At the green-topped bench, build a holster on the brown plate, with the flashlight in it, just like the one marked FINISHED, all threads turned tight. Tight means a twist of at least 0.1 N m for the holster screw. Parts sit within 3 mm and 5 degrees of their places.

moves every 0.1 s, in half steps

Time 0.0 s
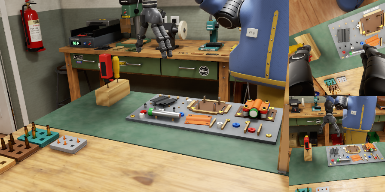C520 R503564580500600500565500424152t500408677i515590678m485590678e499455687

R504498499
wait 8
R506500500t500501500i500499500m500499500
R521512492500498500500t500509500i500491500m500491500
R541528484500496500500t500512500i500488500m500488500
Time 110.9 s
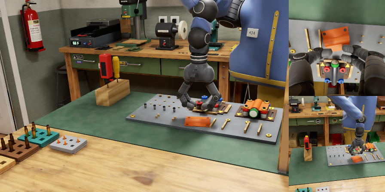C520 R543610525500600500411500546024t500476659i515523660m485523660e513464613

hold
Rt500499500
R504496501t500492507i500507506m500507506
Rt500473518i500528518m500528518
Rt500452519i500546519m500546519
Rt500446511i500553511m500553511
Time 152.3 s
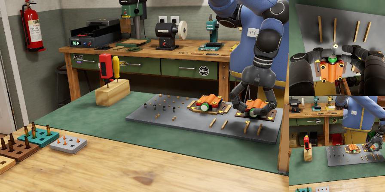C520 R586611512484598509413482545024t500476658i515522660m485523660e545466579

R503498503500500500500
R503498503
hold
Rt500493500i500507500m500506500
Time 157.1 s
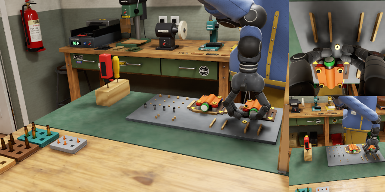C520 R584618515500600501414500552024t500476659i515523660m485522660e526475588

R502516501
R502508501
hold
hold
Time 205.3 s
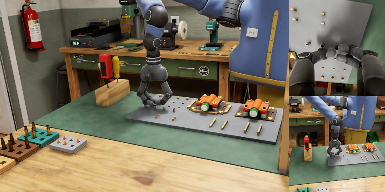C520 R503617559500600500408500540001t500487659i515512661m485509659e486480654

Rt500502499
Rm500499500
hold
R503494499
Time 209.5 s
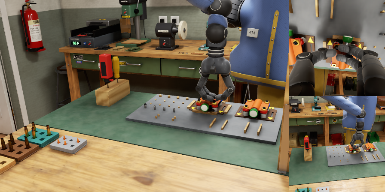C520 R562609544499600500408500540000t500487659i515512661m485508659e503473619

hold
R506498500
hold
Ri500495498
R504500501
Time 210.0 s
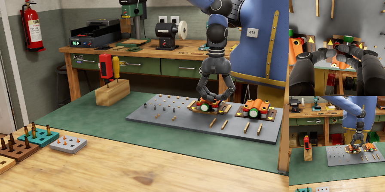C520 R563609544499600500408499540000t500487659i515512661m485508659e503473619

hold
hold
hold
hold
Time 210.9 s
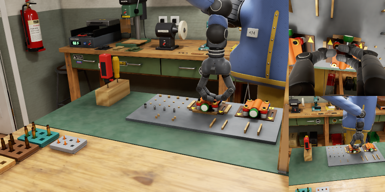C520 R563610544499600500408500540000t500487659i515512661m485508659e503473619

hold
Rt500502499i500497498
Rt500501500i500499500
Rt500499500i500501500m500501500
Rt500497500i500502500m500503500
Rt500496500i500504500m500504500
Rt500493500i500508500m500510501
hold
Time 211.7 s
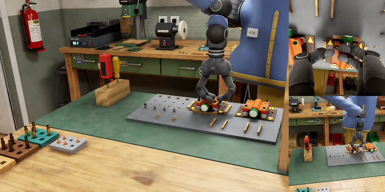C520 R562610544499600500408500540012t500482659i515517661m485515660e503473619

Ri500504499
Rm500503500
hold
R502496501
R502488501
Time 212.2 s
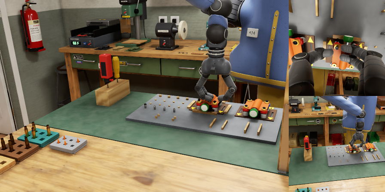C520 R562610544499600500408500540018t500479659i515520660m485519660e503473619

R503480499e504486508
R504474499
R504474501
R502482501
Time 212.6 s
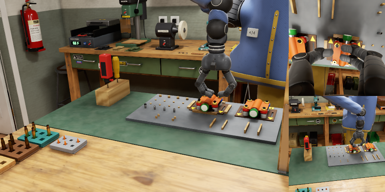C520 R563605544499600500408499540018t500479659i515520660m485519660e504469621

hold
hold
hold
R477500505500508500500
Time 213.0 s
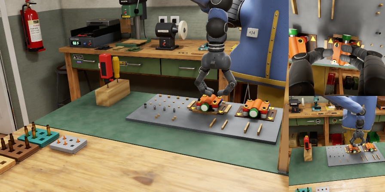C520 R562604544499600500408500540018t500479659i515520660m485519660e504469621

R447502515500520500500
R421504523500534500500
R405504527500548500500e460520565
R399506527500558500500e462522568
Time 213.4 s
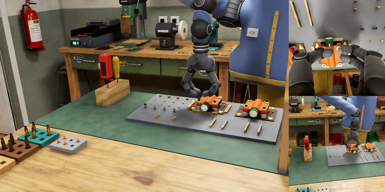C520 R546605548500600500421500561018t500479659i515520660m485519660e496472633

R397506526502564501500e462526566
R397506526502568501500e465528564
R399506527499568502500
R399508527499566502500
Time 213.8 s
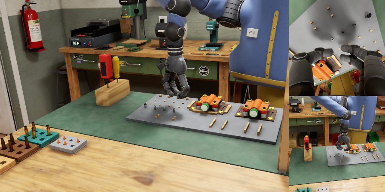C520 R523607554501600500461500592018t500479659i515520660m485519660e489478648

R399508527501562503500
R404508524501552503500
R416508521499542502500e485518539
R438508518499528502500e489514528
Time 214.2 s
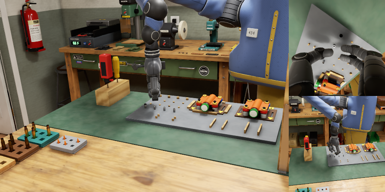C520 R501610560501600500502500600018t500479659i515520660m485519660e484484659

R458506512501516503500
R482504505501508503500
hold
hold
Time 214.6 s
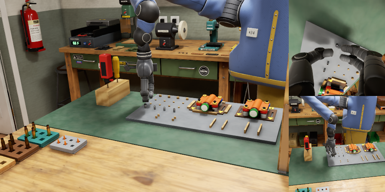C520 R495611561501600501510499600018t500479659i515520660m485519660e483485661

hold
R502510501
R500522500497500501500
R502522501
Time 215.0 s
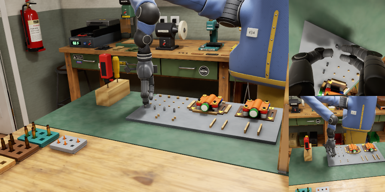C520 R495614561500600500510500600018t500479659i515520660m485519660e482487661

R504514501
R504506499
R503500499
R503498499
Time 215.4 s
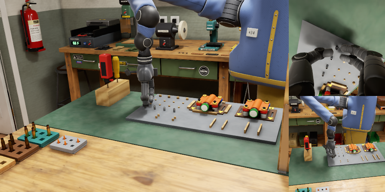C520 R495616561500600500509500600018t500479659i515520660m485519660e481488661

hold
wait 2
R504498501503500499500
hold
R503498499
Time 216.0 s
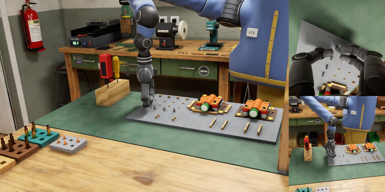C520 R495617561501600501510499600018t500479659i515520660m485519660e481488661

hold
hold
Rt500505500i500496500m500496500
Rt500506500i500495500m500495500
Ri500495500m500495500
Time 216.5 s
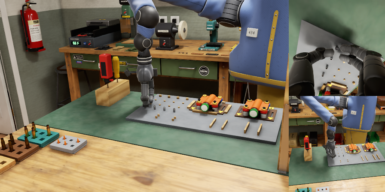C520 R495617561501600501510499600012t500483659i515517660m485517660e481488660

Rt500504500i500495500m500495500
Rt500503500i500495500m500495500
Rt500503500i500495500m500495500
Rt500504500i500495500m500495500
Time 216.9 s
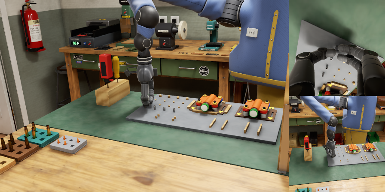C520 R495617561501600501509499600002t500487659i515512661m485511660e481488660

Rt500500499i500499499m500500499
Rt500501498i500498498m500500499
hold
Rt500503498i500496498m500498500
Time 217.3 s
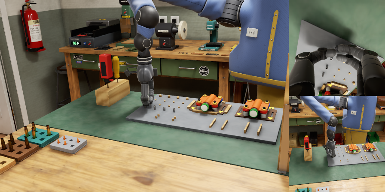C520 R495617561501600501509499600002t500486659i515512660m485509659e481488660

hold
hold
R503492499
R503486499
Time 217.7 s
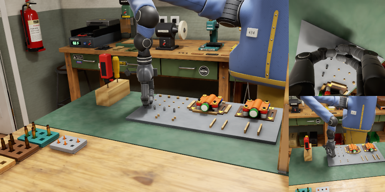C520 R495616561501600501509499600001t500487659i515512661m485508659e482488660

R504480501
R504474501
R511466499
R521460498
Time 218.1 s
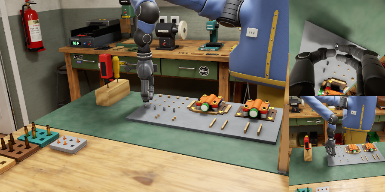C520 R496611561501600501509499600001t500487659i515512661m485508659e482486662

R549466497e509478497
R577476495e511480487
R594486494e509488478
R600492494500500500500e507494473
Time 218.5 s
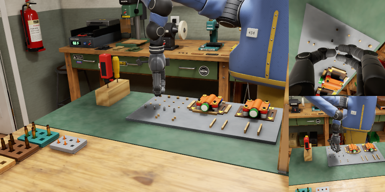C520 R510606561500600500510500600001t500487659i515512661m485508659e485481659

R600496494e507498466
R600500496e508498463
R600500496e509500459
R602498495e513496454
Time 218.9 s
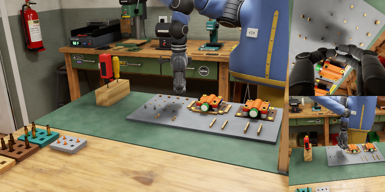C520 R532606560499600500510500600001t500487659i515512661m485508659e488479649

R600498494
R600498494500498500500
R600498494
R600498494e520496443
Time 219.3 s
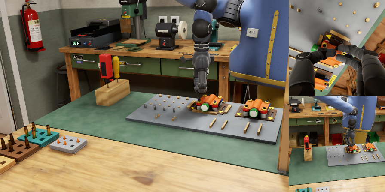C520 R553606559499600500509500600001t500487659i515512661m485508659e493477636

R592498496e523494448
R579498496e519498454
R558504497e512506464
R536508499e505508478
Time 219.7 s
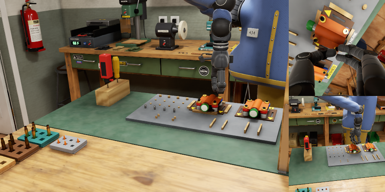C520 R569606558499600500509500600001t500487659i515512661m485508659e498476624

R516506501
hold
hold
R503502497499502497500
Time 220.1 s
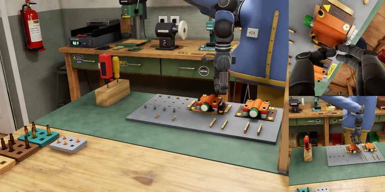C520 R572607558499600500509500600001t500487659i515512661m485508659e499476623

R502506494
R501504496
hold
hold
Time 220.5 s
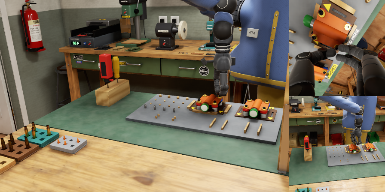C520 R572609557501600500510500600001t500487659i515512661m485508659e498478623

R503500499
R503500499501500503500
R502500501
R503500499t500502500i500495497
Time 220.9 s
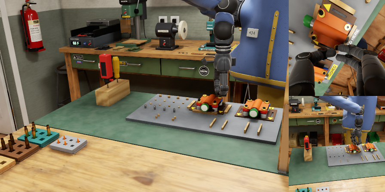C520 R572609557500600500510500600001t500487659i515512661m485508659e499477622

hold
hold
hold
R504498501
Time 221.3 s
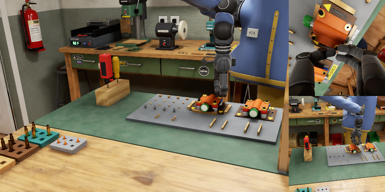C520 R572609557500600500510500600001t500486660i515511660m485508659e499478622

R504498501500502500500
R503498503
hold
hold
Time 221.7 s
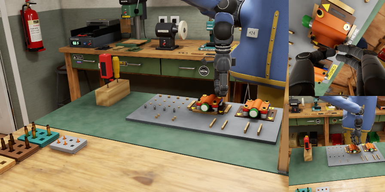C520 R572609558500600500511500599001t500486660i515511660m485508659e498478622

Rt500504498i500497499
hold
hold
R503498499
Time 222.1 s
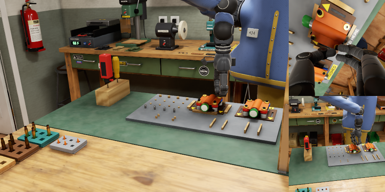C520 R572609558500600500510500599000t500487660i515511660m485508659e498478622

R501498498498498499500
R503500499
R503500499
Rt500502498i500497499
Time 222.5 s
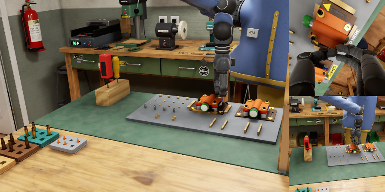C520 R572609557500600499510501600000t500490658i515508659m485508659e498478623

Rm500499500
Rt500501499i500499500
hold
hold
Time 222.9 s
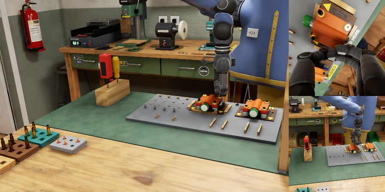C520 R572609557500600499510501600000t500491657i515507659m485507659e498478623

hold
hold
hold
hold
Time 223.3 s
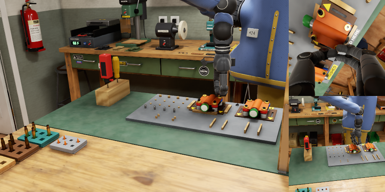C520 R572609557500600499510501600000t500491657i515507659m485507659e498478623

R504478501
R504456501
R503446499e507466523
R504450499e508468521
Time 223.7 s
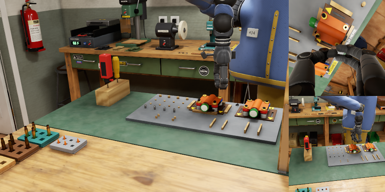C520 R572601557500600499510501600000t500491657i515507659m485507659e499473626

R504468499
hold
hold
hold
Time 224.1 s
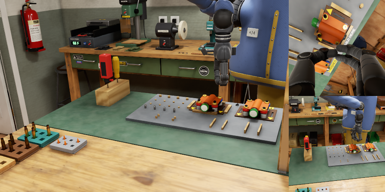C520 R572598557500600499510501600000t500491657i515507659m485507659e500471627

R502498501t500500501i500500501
Rt500492509i500509509m500508507
Rt500466522i500535521m500535521
Rt500437521i500557521m500552522
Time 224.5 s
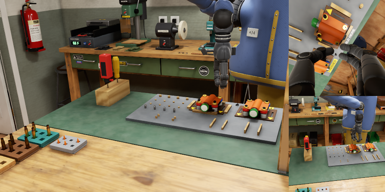C520 R572598557500600499510501600034t500471674i515527675m485526675e500471627

Rt500434510i500569510m500564513
Rt500451498i500550499m500546501
Rt500475495i500528495m500528496
Ri500511496m500517495
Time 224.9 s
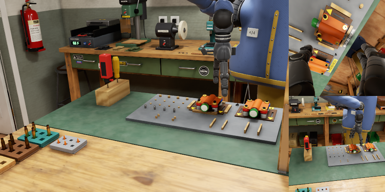C520 R572598557500600499510501600148t500412678i515586679m485580681e500471627

Rt500496499i500505499
Rt500500501
Rt500499500i500501500
R503492499t500505500i500494500m500495500
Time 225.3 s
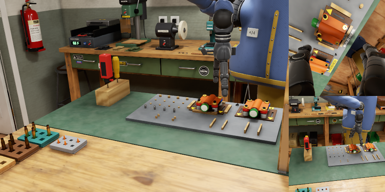C520 R572598557500600499510501600152t500409677i515590678m485590678e500471627

R503474499t500511499i500488500m500488500
R502450501500502500500i500489500m500488500
R497424501500510500500t500510499i500489499m500489499
R488408505501520498500t500507500i500489500m500489500e507456557
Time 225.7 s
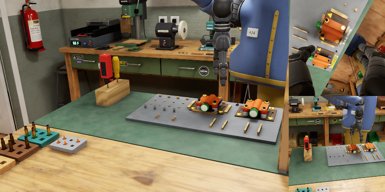C520 R571585557500600499515501599130t500422677i515575678m485575678e501465633

R468408509501530498500t500507500i500489500m500489500e502460572
R449416515501538498500t500506500i500488500m500488500e493474582
R433428521501542498500t500506500i500489500m500488500e485488587
R421440523501546498500t500507500i500489500m500488500e487488588
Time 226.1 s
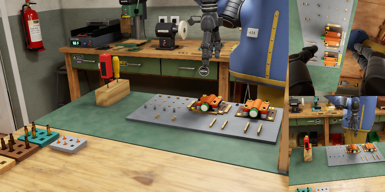C520 R558568561502600499544500590108t500430677i515561678m485560678e500458651

R414452525501550498500t500508500i500488500m500488500e501472590
R412460525499554497500t500509500i500488500m500488500e501480589
R410468526498556499500t500509500i500488500m500489500e495496582
R405476528498556499500t500509500i500495500m500495500e502490578
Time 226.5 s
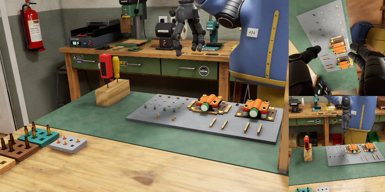C520 R537560567504600496577500564084t500441677i515547678m485547678e499455670

R405480528498558499500t500509500i500495500m500496500e502494574
R407482529497560501500t500509500e490514564
R405488528497560501500t500504500i500499500m500499500e484526558
R403492528497560501500t500502500i500496500m500496500e489520555
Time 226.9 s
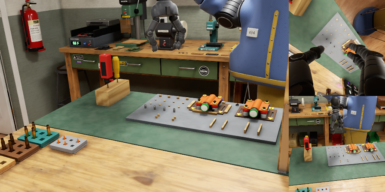C520 R515558573503600493597499523073t500449677i515545678m485545678e498456686

R405494528497560501500t500504500i500499500m500499500e505500550
R407494529497560503500t500505500e507498544
R405494528497558503500t500501500e496514539
R405496528497556503500t500503499i500498499m500498499e488524532
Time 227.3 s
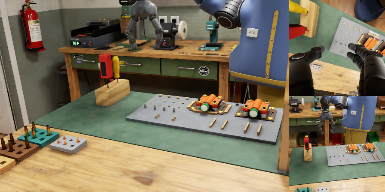C520 R493557580499600490598499478069t500452677i515544678m485544678e498458696

R403498528497552503500t500502500i500501500m500501500e487524527
R403498528499550504500i500501500m500501500e489522522
R405496528499546504500e491520516
R407496527499542504500e490518512
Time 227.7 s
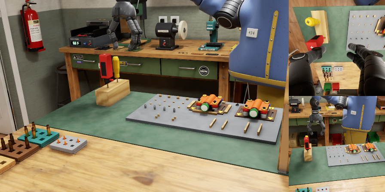C520 R471557586494599490583499444067t500455677i515544678m485544678e496462702

R414496525499534504500e489516507
R424500520501528504500e491516503
R445502514501520504500e492514499
R465504510501510504500e494510500
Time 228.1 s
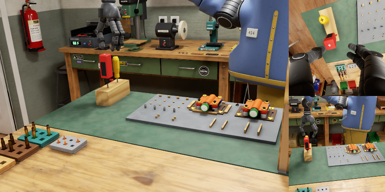C520 R455557591491599491571499429067t500455677i515544678m485544678e495465703

R486500504501504504500
R500498500
hold
R504498499500500500500
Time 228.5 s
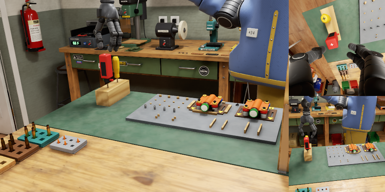C520 R454558591490599491570501429067t500455677i515544678m485544678e495465703

R501498503
R489496515
R479496525
R486498517
